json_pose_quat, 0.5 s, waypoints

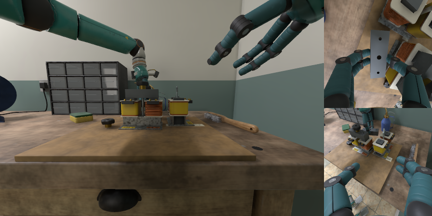R 449 -6 182, 48 67 -56, 81 -58 0, 85, tips 0 -51 145, 12 50 147, -12 51 147. L 589 275 89, -6 -24 -97, -69 -69 21, 30, tips 0 24 144, 12 -23 147, -12 -23 146. Base. Camera 184 36 116, 92 38 -12, 38 -92 0
{"right": {"position": [0.449, -0.006, 0.182], "rotation": [0.213, -0.785, -0.406, -0.416], "gripper": 0.085, "thumb": [0.000, -0.051, 0.145], "index": [0.012, 0.050, 0.147], "middle": [-0.012, 0.051, 0.147]}, "left": {"position": [0.589, 0.275, 0.089], "rotation": [0.121, 0.919, -0.375, 0.018], "gripper": 0.030, "thumb": [0.000, 0.024, 0.144], "index": [0.012, -0.023, 0.147], "middle": [-0.012, -0.023, 0.146]}, "base": [0.000, 0.000, 0.000]}

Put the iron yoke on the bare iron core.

{"right": {"thumb": [0.000, -0.052, 0.145], "index": [0.012, 0.051, 0.147], "middle": [-0.012, 0.051, 0.146]}, "left": {"position": [0.602, 0.222, 0.155], "rotation": [0.101, 0.988, -0.100, 0.058], "gripper": 0.016, "thumb": [0.000, -0.009, 0.128], "index": [0.012, 0.003, 0.136], "middle": [-0.012, 0.004, 0.135]}}
